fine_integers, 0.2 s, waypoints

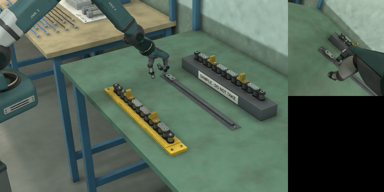R 675 -126 66, -1 4 -100, 96 -28 -2, 20, tips 15 22 125, 15 71 125, 6 44 74. Base. Camera -559 -1305 950, 60 62 -50, 70 -72 -5
67483,-12641,6599,-24822,-18664,-308,1963,1491,2247,12474,1543,7061,12547,615,4360,7383,0,0,0

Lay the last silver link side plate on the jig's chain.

72364,-12192,5091,-24840,-18731,-586,1956,1511,2211,12472,1536,7033,12542,606,4379,7360,-12,0,2
